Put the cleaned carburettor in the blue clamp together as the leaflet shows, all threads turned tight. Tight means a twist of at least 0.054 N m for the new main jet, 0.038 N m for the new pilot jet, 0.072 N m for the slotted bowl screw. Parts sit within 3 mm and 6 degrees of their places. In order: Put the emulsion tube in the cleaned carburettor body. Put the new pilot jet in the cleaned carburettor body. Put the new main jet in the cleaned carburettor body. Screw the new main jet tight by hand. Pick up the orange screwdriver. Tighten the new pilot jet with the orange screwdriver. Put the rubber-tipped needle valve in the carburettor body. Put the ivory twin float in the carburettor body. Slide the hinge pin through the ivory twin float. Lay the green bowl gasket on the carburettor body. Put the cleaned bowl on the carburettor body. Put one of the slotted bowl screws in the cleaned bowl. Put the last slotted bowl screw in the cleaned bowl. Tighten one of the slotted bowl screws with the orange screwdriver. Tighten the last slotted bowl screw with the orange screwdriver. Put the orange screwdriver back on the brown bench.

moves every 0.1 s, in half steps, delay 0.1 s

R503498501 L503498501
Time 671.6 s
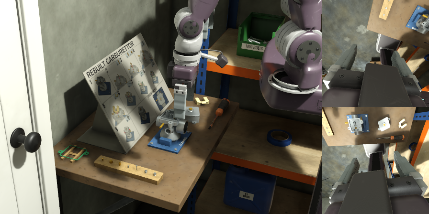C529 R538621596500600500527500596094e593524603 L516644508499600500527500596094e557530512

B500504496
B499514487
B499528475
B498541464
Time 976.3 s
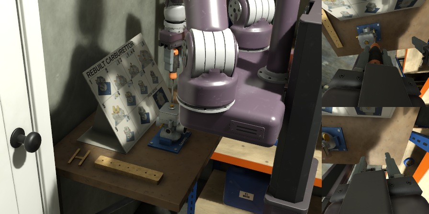C529 R533672628500600500519500598050e544552601 L513650590500600500575500567033e518551535

L504500500501602497500
L506500500501602497500
L506498500501594497500
L504494499502554499500
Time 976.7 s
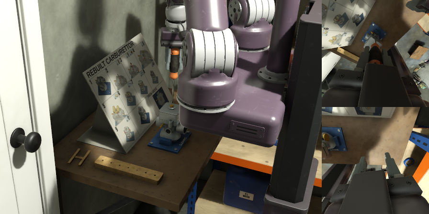C529 R533672628500600500519500598050e544552601 L514650590500600500600500496033e519551536

L502492499502502499500
L500490500502446499500
L497494499502404499500
L496498495500386500500
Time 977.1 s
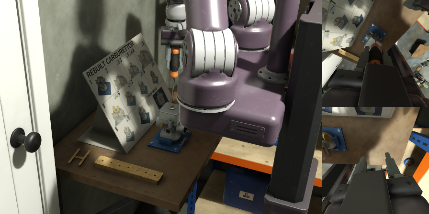C529 R533672628500600499519501598050e544552601 L513649591500600500598500521033e519550535

L495498493501384502500
L497498493501384502500
L497498493500382500500
L499498492500384500500
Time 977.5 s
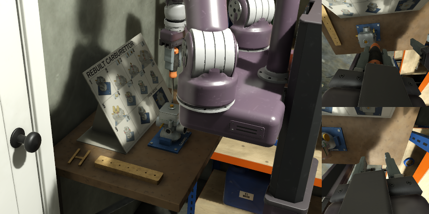C529 R533672628500600500519501598050e544552601 L512650590500600500545500590033e518550535

L501498491501384502500
L501498491501384502500
L501496493501382502500
L503496492501382502500
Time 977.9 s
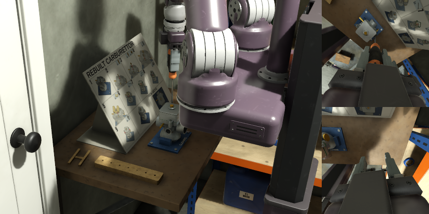C529 R533672628500600499519501598050e544552601 L512650589500600500458500591033e518549534

L505498491501384502500
L504500494501386502500
L505500496503392501500
L503500497502426499500
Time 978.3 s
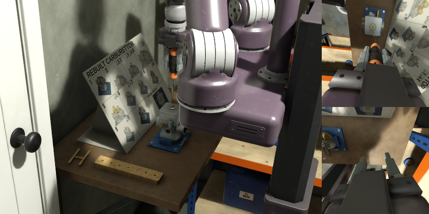C529 R533672628500600500519501598050e544552601 L513650588500600500406500535033e519549534

L502500495500466500500
L504500499
L507500501500498500500
hold
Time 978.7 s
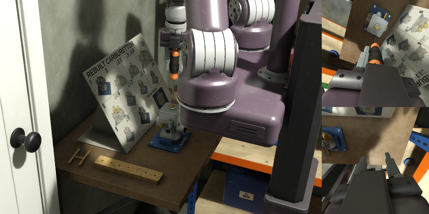C529 R533672628500600500519500598050e544552601 L514650588500600500401500510033e519549534

L504498500
L501500497501506497500
L499502496501512497500
L500500494502510499500
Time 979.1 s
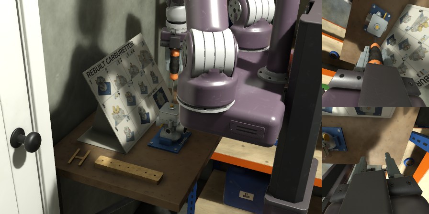C529 R533672628500600500519500598050e544552601 L514650588500600499401500513033e519550534

L500500496502504499500
hold
hold
L499500498500544500508
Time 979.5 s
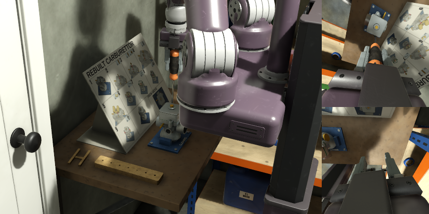C529 R533672628500600500519501598050e544552601 L513650588500600500401500516033e519549534

L497500499500590500500
L496500500501606497500
L496500501501606497500
L498500501500608500500
